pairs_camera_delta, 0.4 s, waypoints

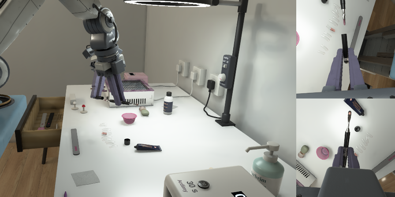R -88 5 784, 18 87 46, -63 47 -63, 9. L -183 -13 886, -13 94 -32, -61 -32 -72, 10. Camera 1136, 5 -95 -30

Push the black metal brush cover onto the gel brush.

R: position x=-2 y=-2 z=+3 rotation rx=+0.1 ry=+0.0 rz=+0.1 grip=-8 | L: position x=+30 y=+4 z=-27 rotation rx=+0.0 ry=+1.5 rz=+0.3 grip=-10
